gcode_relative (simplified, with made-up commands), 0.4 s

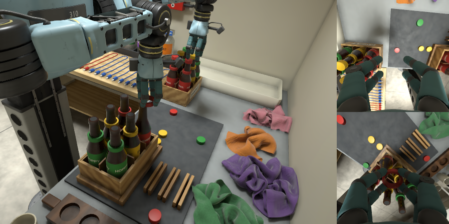R 414 -4 278, 1 0 -100, 65 -76 1, 21, tips 19 -19 130, 19 18 131, -19 19 131, -19 -20 131. L 429 350 311, 0 0 -100, 6 -100 0, 42, tips 19 29 131, 19 -29 132, -19 -29 131, -19 29 131. Base. Camera 651 -456 608, -28 76 -59, 90 42 11

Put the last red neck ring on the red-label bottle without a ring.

T1 G91 G1 X-8.2 Y5.4 Z-8.9 A0.0 B0.0 C0.0 S5.9
T2 G91 G1 X0.0 Y0.0 Z0.0 A0.0 B0.0 C0.0 S41.8
